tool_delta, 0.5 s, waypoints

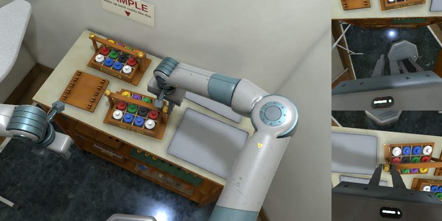R 30 938 454, 0 100 0, -88 0 47, 33. L -302 839 238, 0 100 0, 96 0 -29, 17. Base. Camera 1087, 3 90 43, 100 -3 0

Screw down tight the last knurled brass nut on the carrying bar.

R500500500500500367500 L500500500 B500500500
